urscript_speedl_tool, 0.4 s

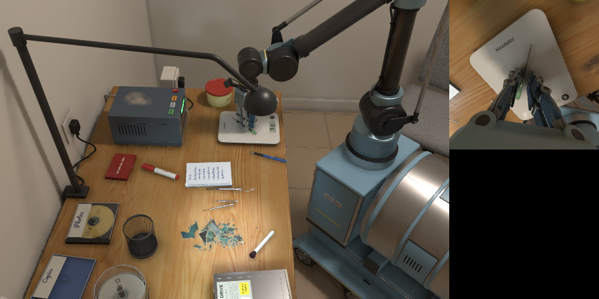R 78 971 1127, 0 100 0, 74 0 67, 22. Camera 1011, 0 70 71, 100 0 0

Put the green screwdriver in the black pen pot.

speedl(in_tool([0.001, -0.001, -0.011, 0.00, 0.00, 0.00]), a=5)
rq_move(191)
